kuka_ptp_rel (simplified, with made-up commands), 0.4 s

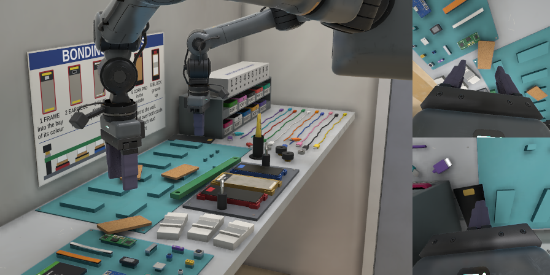R joints 81 33 -103 58 -71 2 107, 591 -324 30, 0 0 -100, -17 99 0, 0. L joints 107 56 -126 108 -67 3 15, 443 341 112, -1 0 -100, 82 -57 0, 67. Torso joints 590. Base. Camera -133 1186 476, 40 -87 -27, -91 -42 0

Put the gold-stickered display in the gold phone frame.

R: PTP_REL {A1 -1.74, A2 -1.24, A3 -0.26, A4 -2.33, A5 1.59, A6 -0.03, A7 -0.86}
